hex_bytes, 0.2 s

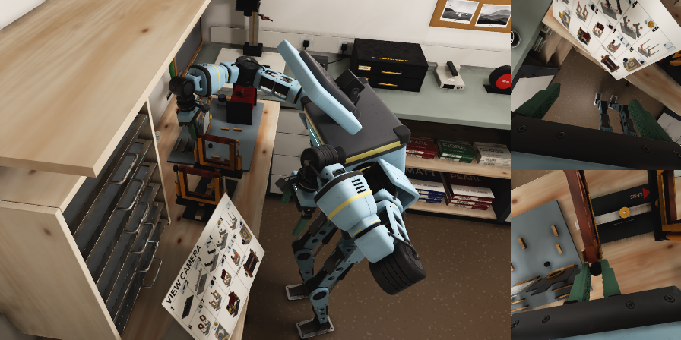R -207 926 1203, 16 99 -5, -25 -1 -97, 18. L 127 823 707, -25 97 -5, -21 0 98, 110. Base. Camera 1175, 2 68 73, 100 -3 0

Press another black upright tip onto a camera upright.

81A801785800800800FFF800800800800800800000800800800
